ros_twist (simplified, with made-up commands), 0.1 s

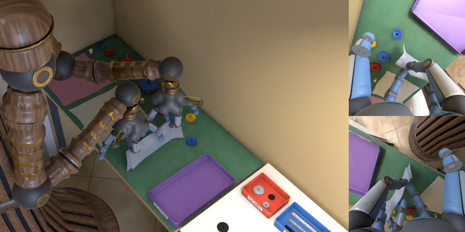R 365 -99 923, 1 0 -100, 3 100 0, 0, tips 0 -9 176, 116 0 177, 0 10 176, -116 0 177. L 542 -45 923, 1 0 -100, 9 -100 0, 0, tips 0 12 176, 116 0 177, 0 -7 174, -116 0 177. Base. Camera 47 -1104 2297, 29 59 -75, 91 -41 3

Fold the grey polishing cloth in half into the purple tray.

right_twist: {linear: {x: 0.023, y: -0.065, z: 0.069}, angular: {x: 0.00, y: 0.00, z: 0.00}}
right_gripper: {position: 0.000}
right_thumb: {thumb_x: 0.000, thumb_y: 0.000, thumb_z: 0.000}
right_index: {index_x: 0.000, index_y: 0.000, index_z: 0.000}
right_middle: {middle_x: 0.000, middle_y: 0.000, middle_z: 0.000}
right_ring: {ring_x: 0.000, ring_y: 0.000, ring_z: 0.000}
left_twist: {linear: {x: 0.031, y: -0.065, z: 0.067}, angular: {x: 0.00, y: 0.00, z: 0.00}}
left_gripper: {position: 0.000}
left_thumb: {thumb_x: 0.000, thumb_y: 0.000, thumb_z: 0.000}
left_index: {index_x: 0.000, index_y: 0.000, index_z: 0.000}
left_middle: {middle_x: 0.000, middle_y: 0.000, middle_z: 0.000}
left_ring: {ring_x: 0.000, ring_y: 0.000, ring_z: 0.000}
cmd_vel: {linear: {x: 0.000, y: 0.000}, angular: {z: 0.00}}
